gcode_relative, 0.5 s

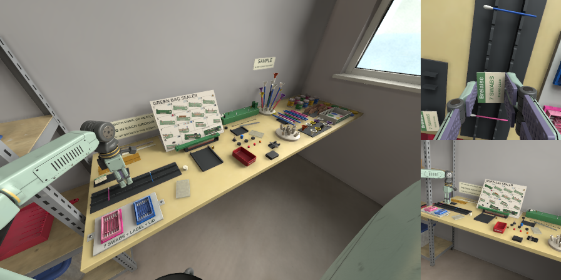R 757 80 60, 1 2 -100, -98 -17 -2, 37. Base. Camera 231 -44 558, 69 -41 -59, -51 -86 0

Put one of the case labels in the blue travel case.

G91 G1 X-116.3 Y-32.1 Z-1.0 A-0.9 B0.0 C-7.1 S34.0
